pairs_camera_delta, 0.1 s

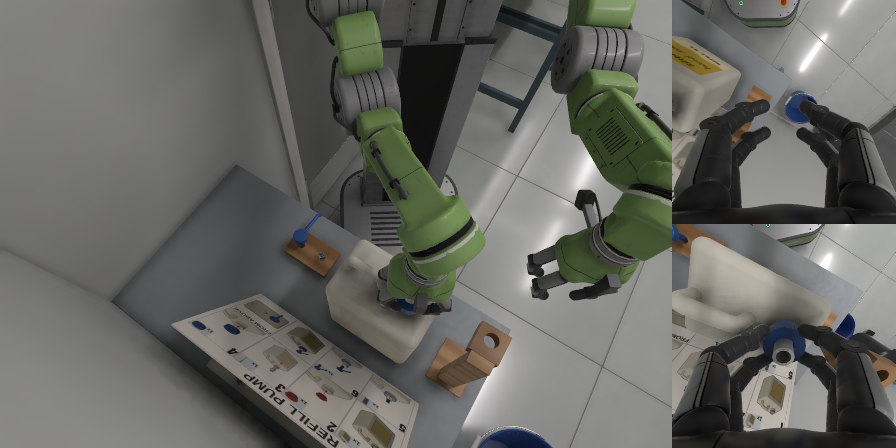R 124 120 683, 4 43 90, 99 11 -9, 29, tips 18 -22 146, 18 23 146, -18 22 146, -18 -22 146. L 343 90 638, 4 43 90, 100 1 -5, 32, tips 18 24 147, 18 -24 147, -18 -24 147, -18 24 147. Base. Camera 1657, -4 -43 -90

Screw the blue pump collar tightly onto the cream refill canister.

R: position x=+0 y=+0 z=+1 rotation rx=+1.1 ry=+12.0 rz=+25.3 grip=-15 thumb thumb_x=-1 thumb_y=+12 thumb_z=-4 index index_x=+2 index_y=-17 index_z=-6 middle middle_x=+2 middle_y=-15 middle_z=-4 ring ring_x=+2 ring_y=+15 ring_z=-5 | L: position x=+0 y=+0 z=+0 rotation rx=+0.0 ry=+0.1 rz=+0.0 grip=+1 index index_x=+0 index_y=+0 index_z=+1 middle middle_x=+0 middle_y=+0 middle_z=+0 ring ring_x=+0 ring_y=+0 ring_z=+0 | base forward=+0 left=+0 turn_left=+0.0
